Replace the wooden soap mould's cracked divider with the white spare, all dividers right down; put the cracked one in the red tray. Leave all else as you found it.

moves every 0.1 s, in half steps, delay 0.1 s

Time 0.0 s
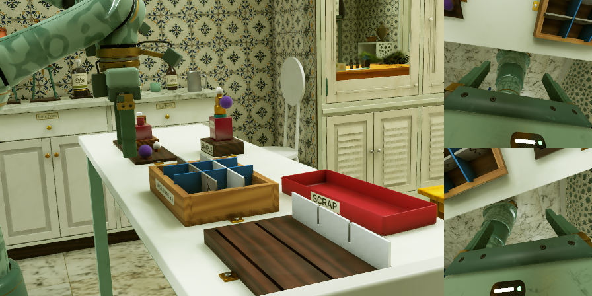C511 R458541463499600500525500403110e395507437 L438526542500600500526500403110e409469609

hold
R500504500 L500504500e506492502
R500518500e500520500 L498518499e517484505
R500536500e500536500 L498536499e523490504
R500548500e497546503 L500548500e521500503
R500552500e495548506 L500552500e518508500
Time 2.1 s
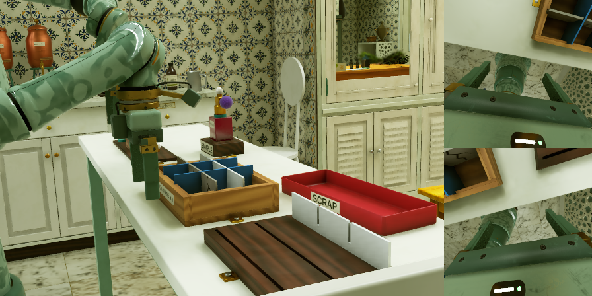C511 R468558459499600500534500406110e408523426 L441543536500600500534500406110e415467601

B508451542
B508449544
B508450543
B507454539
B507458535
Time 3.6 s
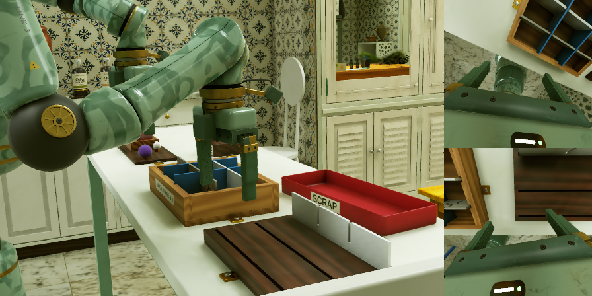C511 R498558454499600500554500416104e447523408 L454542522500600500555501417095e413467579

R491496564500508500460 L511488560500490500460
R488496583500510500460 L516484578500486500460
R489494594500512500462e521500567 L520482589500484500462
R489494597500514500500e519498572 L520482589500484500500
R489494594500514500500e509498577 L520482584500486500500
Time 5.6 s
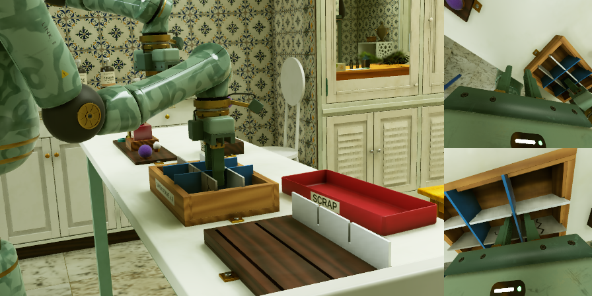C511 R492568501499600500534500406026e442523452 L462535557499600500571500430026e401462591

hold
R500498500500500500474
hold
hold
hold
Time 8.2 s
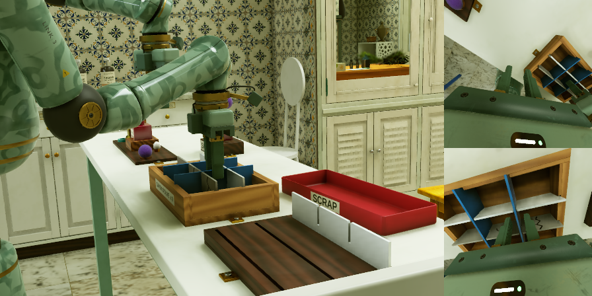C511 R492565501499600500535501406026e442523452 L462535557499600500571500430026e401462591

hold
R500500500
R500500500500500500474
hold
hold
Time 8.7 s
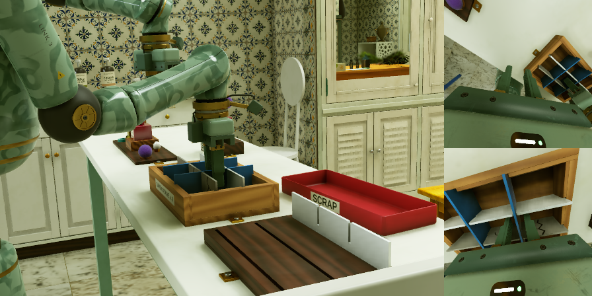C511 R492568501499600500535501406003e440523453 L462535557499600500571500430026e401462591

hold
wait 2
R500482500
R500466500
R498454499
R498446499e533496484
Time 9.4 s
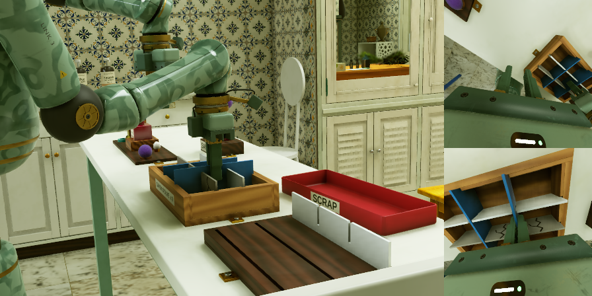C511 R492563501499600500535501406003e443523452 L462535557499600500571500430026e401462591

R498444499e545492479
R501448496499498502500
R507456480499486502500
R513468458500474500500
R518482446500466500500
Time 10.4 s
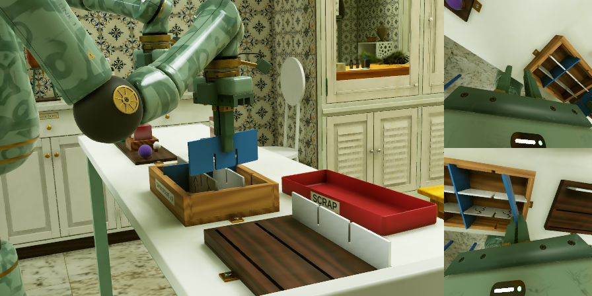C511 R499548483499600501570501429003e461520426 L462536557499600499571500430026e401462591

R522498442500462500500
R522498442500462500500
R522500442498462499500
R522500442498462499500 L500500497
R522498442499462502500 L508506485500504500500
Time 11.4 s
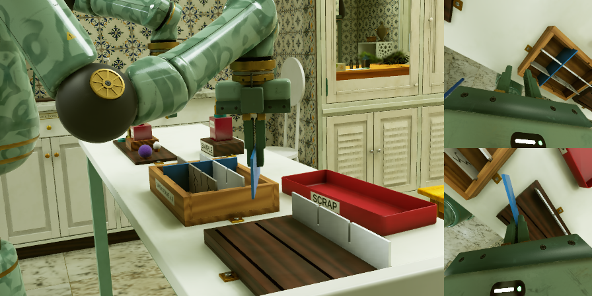C511 R511548451499600501600501495003e462515403 L470542545499600500560500420026e412468580

R520502443498464499500e488502484 L549540426498526499500
R520508443500464500500e486504488 L549540426498526499500
R521530449500466500500e478514504 L545540430500524497500
R518550455498470499500e470524522 L543538436500522497500
R509554471498480499500e470528535 L530534457500516497500
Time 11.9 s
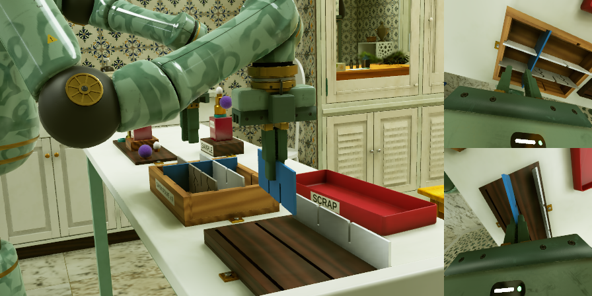C511 R517553436499600501596501528003e456518402 L482553526499600500540500408026e423477557

R504544490498492499500e475524537 L515528476501508498500
R500526500e485516527 L507516492
L501506498
L500500500498500499500
hold
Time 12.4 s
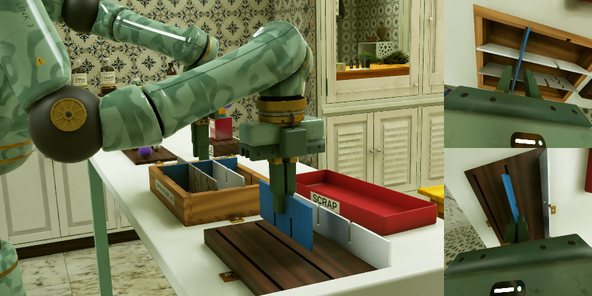C511 R518561433499600500594501534003e453521408 L486558521499600500535500406026e424480552

hold
R496508502 L497520500
R495518503e486510519 L497540500
R496524502e483514528 L497542500
R500524500e486512528 L500530500
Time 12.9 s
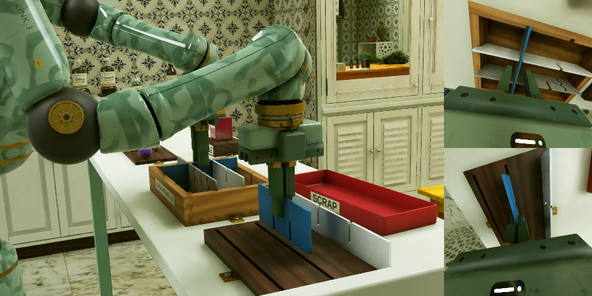C511 R517564433499600500594501534003e451523411 L485564521499600499535500406026e424483549

R500524500e488510526 L500518500
R500520500e489508525 L500506500500500500474
R499514502
R500508500
L500500500
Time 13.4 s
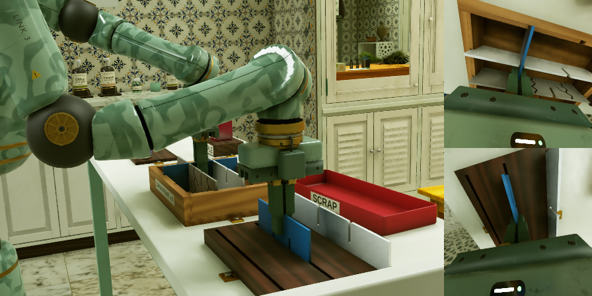C511 R517569434499600500594501534003e449525416 L485567521499600499535500406003e424485547

hold
hold
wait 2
R500502500500500500523 L500484500
L500466500
L499454502
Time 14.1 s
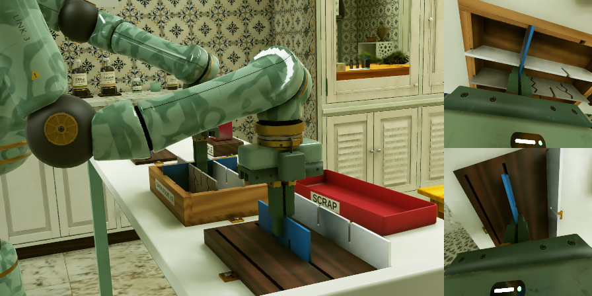C511 R517570433499600500594501534026e449525416 L485565521499600499535500406002e424483549

R500492500 L497448500
R497466500 L498444499
R496440505 L497446503
R484440531 L483452525500492500500
R470452561 L466462550500482500500
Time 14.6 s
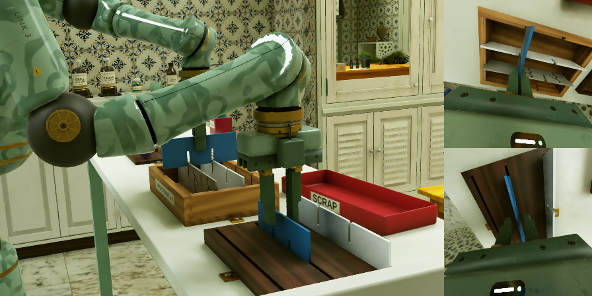C511 R517563434499600500594501534026e450523413 L485552521499600499535500406002e424477555

R459470586 L451478571499476502500
R454488595e500504524 L443492583499472502500e454480582
R452498597 L443498586502470501500
R454500595 L443500586502470501500
R454500598 L444502582500472500500
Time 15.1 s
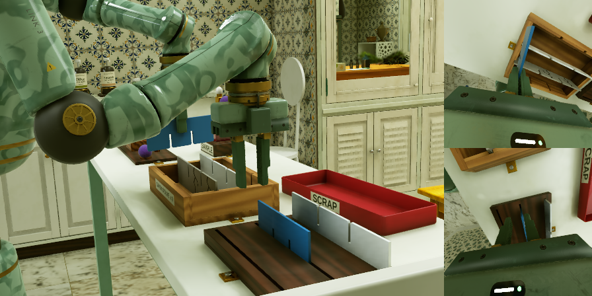C511 R505556458499600499594501534026e451524419 L472547542500600500557500418002e410471580

R454498598 L449502573500474500500
R454498598 L462504555500480503500
R454500595e494500559 L475506534500488503500
R456500592 L490504515500494500500
R455500594
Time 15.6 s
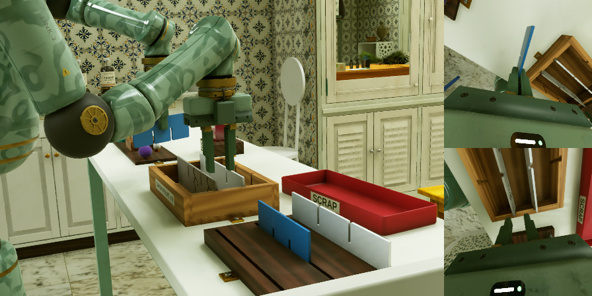C511 R493556485499600499594501534026e449525436 L461548557499600500571500430002e400470589

R457500595
R460502588500498500500
R469506563e476492551
R480510541e479494533
R490508520 L498498499
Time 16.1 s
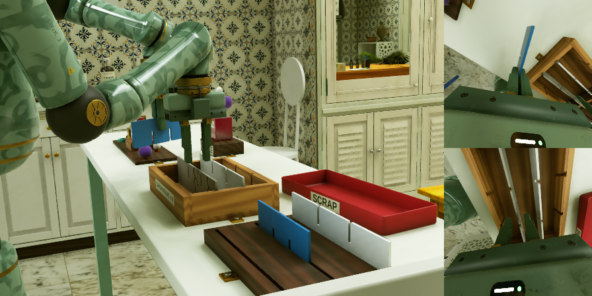C511 R483557507499600499594501535026e443522452 L461548557500600499571500430002e400470589

hold
hold
R500498497
hold
R500502500
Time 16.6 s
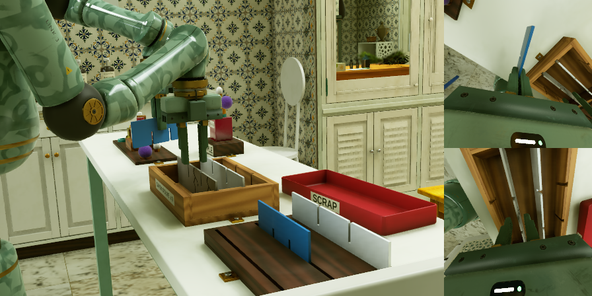C511 R482558509499600499594501535026e442522453 L461548557500600499571500430002e400470589

R500518500
R500532497e487504499
R498532499e494504495
R498526499e495504496
R500514500e497502497
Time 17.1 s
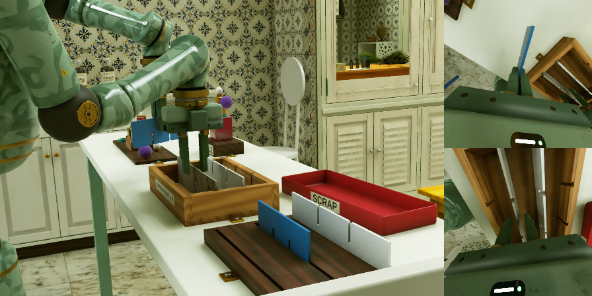C511 R482564509499600499594501535026e440523453 L461548557500600499571500430002e400470589

R500504500
hold
R498500499500500500474
hold
hold
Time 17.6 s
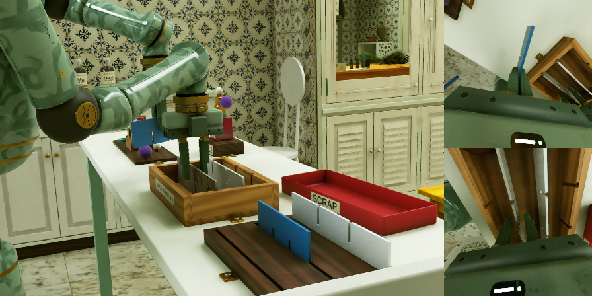C511 R482566509499600499594501535003e440523453 L461548557500600499571500430002e400470589

hold
R500496500
R500482500
R500466500
R498448499
R503436497
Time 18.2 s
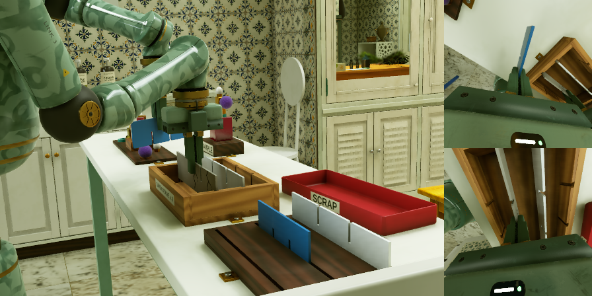C511 R482561509499600499594501535002e443523452 L461548557500600499571500430002e400470589

R531436492502498494500
R564444484505498488500
R589462480506498484500e538486490
R603484476509496481500e516494500
R610494474509496478500e505496504
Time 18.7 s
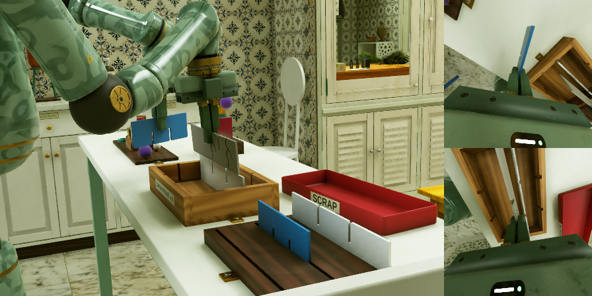C511 R498547505508600503593491536002e454519449 L461548557500600499571500430002e400470589

R610498474508498475500e505494507
R609498476508498475500e510492506
R610496474510496477500
R612496473510496477500
R609496476510498477500
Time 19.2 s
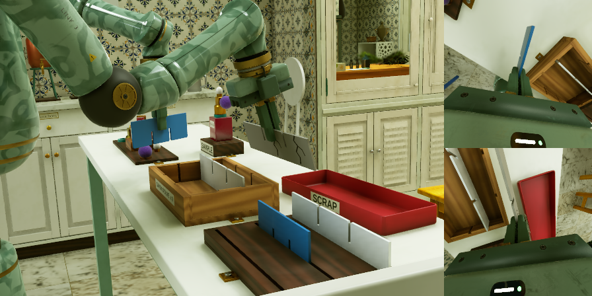C511 R528547498527595512588470538002e459516451 L461548557500600499571500430002e400470589

R609498476510498477500
R607504475510498477500
R595528477509498481500e522482511
R572550481506498484500e513482519
R542554492504498490500e501488523
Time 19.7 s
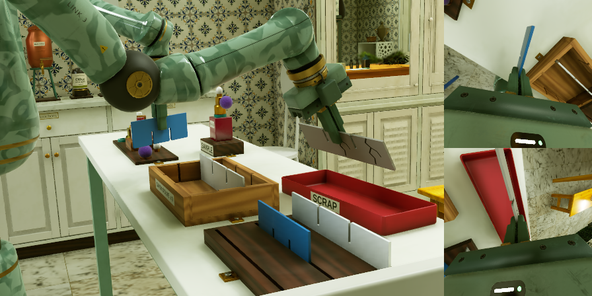C511 R553549492542588520580453537002e465512453 L461548557500600499571500430002e400470589

R513542498502500494500e495496514
R500524500
hold
hold
hold
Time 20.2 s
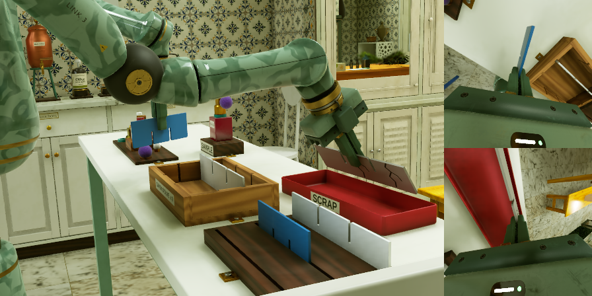C511 R559559491547586522578448536002e465510456 L461548557500600499571500430002e400470589

R500518500
R500536500
R501542498e499494513
R498540499
R497528500
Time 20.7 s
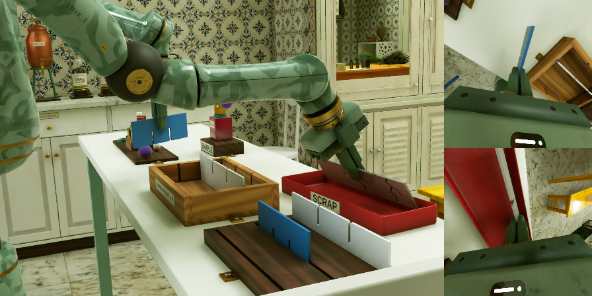C511 R559567491546586522578449536002e465509457 L461548557500600499571500430002e400470589

R500514500
hold
R498500499500500500540
R498498499500500500540
R498498499500500500540
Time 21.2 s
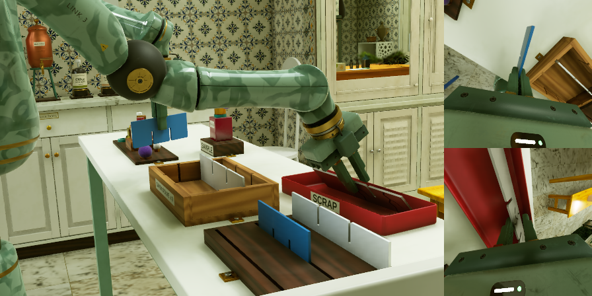C511 R559570491546586522578449536042e466508457 L461548557500600499571500430002e400470589

R500498500500500500540
R500500500500500500529
hold
hold
hold
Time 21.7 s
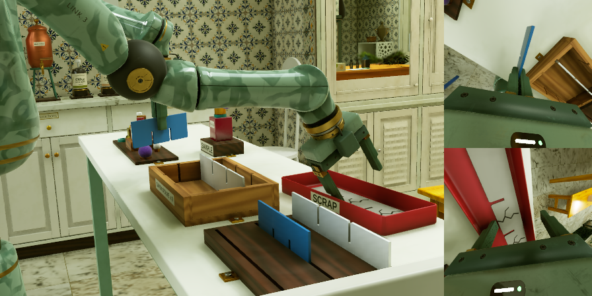C511 R559569491546586522578449536089e466508457 L461548557500600499571500430002e400470589

R488480495
R478460486499500502460
R471446464496500507460
R468442437494502513460
R466454414490504520470
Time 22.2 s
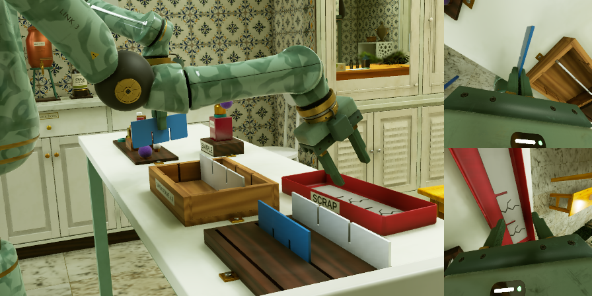C511 R553559483543588519580453537047e460514455 L461548557500600499571500430002e400470589

R464472399489504525500
R463490393489504528500e516512434
R462502389489506530500e521510425
R460506385488506532500e520506422
R460506385486504531500e517502420
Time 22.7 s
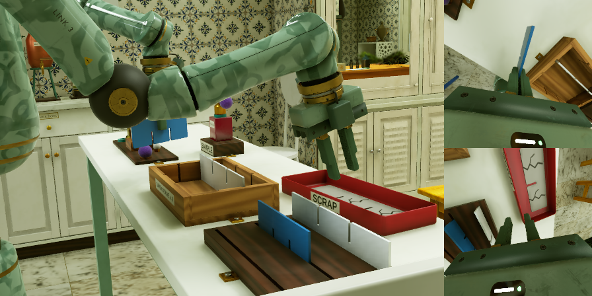C511 R543556455520598508591479537026e463517438 L461548557500600499571500430002e400470589

R463506390488504529500e517496420
R465510400490504526500e515492425
R474516427493504520500
R484518457495502512500
R493512481498500506500
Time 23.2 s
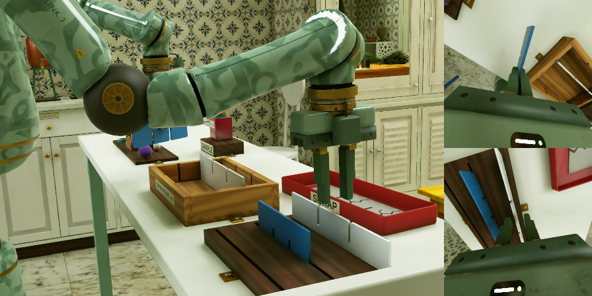C511 R536559433500600500594500535026e466516422 L461548557500600499571500430002e400470589

hold
hold
R498500499
R498504499
R499522502 L500500500
R499540502
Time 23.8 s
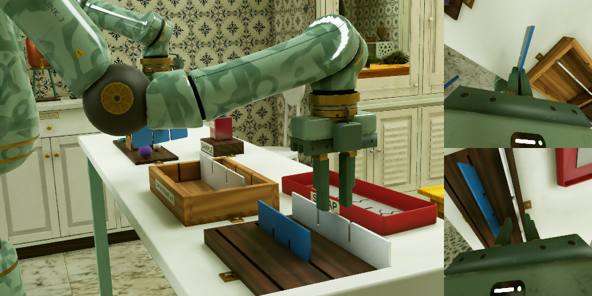C511 R535561432499600500594501535026e465516423 L461548557500600499571500430002e400470589

R500542500
R498532499
R498518499
hold
hold
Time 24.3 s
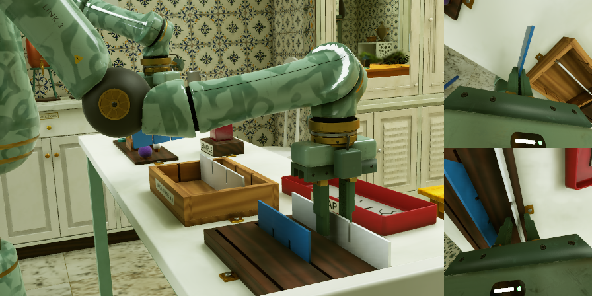C511 R535569432499600500594501535026e464517426 L461548557500600499571500430002e400470589

R500498500500500500474
hold
hold
hold
R498496499
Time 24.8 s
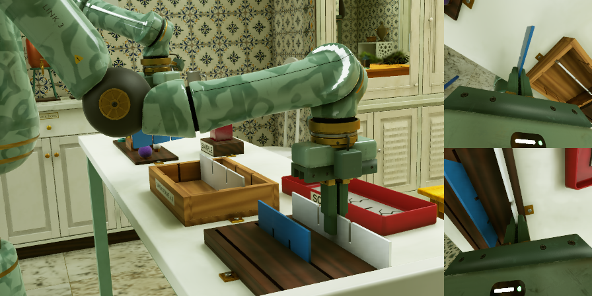C511 R535569432499600500594501535003e464517426 L461548557500600499571500430002e400470589

R498478499
R497456503
R491428511e509494465
R480414525e511490457
R462428552e504496469
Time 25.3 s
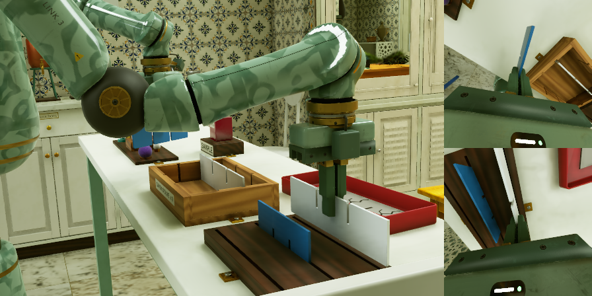C511 R534558434500600499594500535003e465516420 L461548557500600499571500430002e400470589

R444456576500500503500
R435480589499500502500
R435494592
R434500594
R434500594
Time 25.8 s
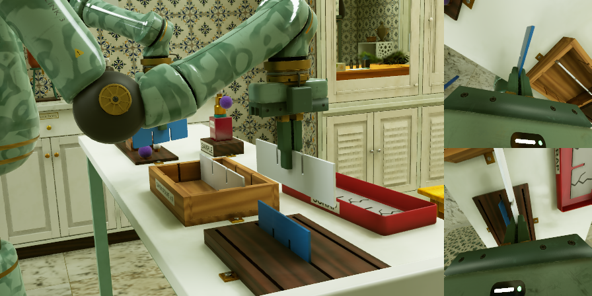C511 R519549455500600498594501535003e461519422 L461548557500600499571500430002e400470589

R432500595499500502500e493504526
R435500592e501498523
R434500591500500500500e502498528
R434500591500500500500e500500540
R434498594e500496548
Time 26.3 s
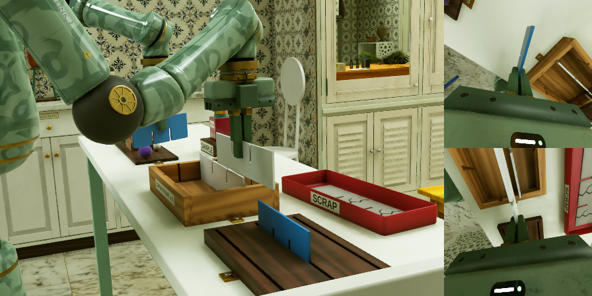C511 R502549481500600497594501534003e460520430 L461548557500600499571500430002e400470589

R435500592500500500500e495496554
R436502591500500500500
R442506585500500500500
R455512564
R471516539
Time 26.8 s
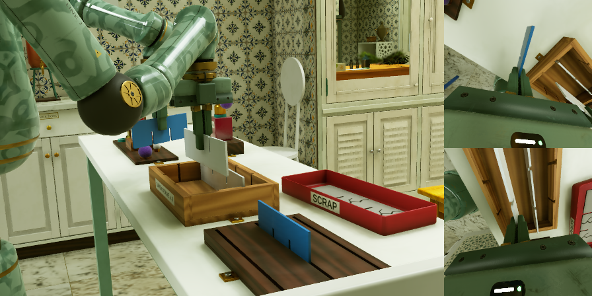C511 R485550505500600496594501534003e455519447 L461548557500600499571500430002e400470589

R487512515
R496504505
hold
hold
R501508498
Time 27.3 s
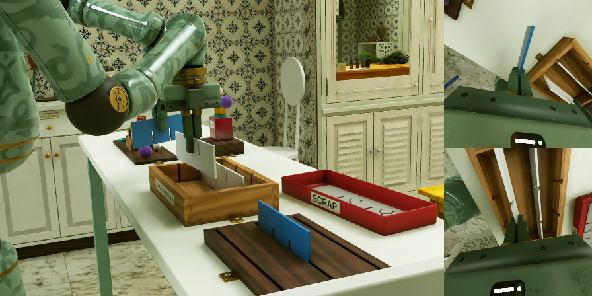C511 R483553508500600496594501534003e452520449 L461548557500600499571500430002e400470589

R501516498
R500518500
R498518499
R497512503
R496508507
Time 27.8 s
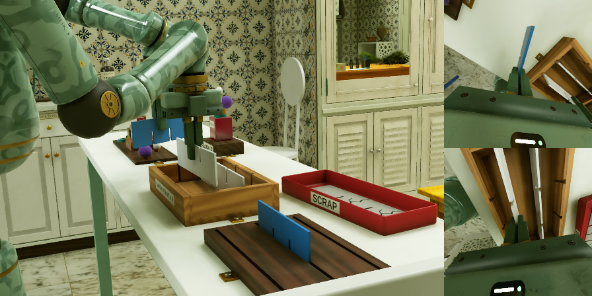C511 R483557508500600496594501534003e447521451 L461548557500600499571500430002e400470589

R499512504
R499520502504500501500
R498528499506500502500
R500532497506500502500
R501530498e482506500
